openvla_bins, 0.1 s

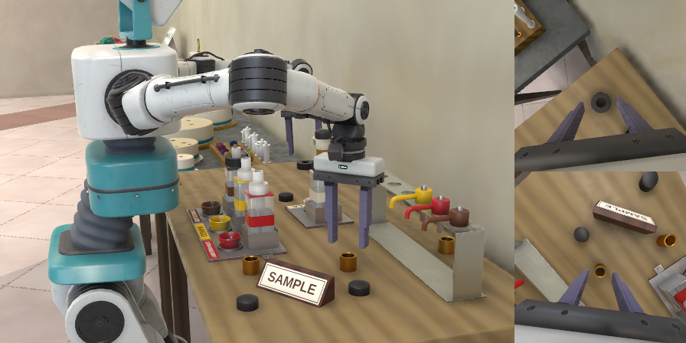R 180 133 1367, 3 97 25, -85 -11 52, 56. L 149 -64 2157, 8 91 41, 96 5 -29, 76. Base. Camera 1364, -3 -97 -25

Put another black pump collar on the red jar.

128 128 128 128 128 128 111 129 137 130 128 128 128 152 128 128 128
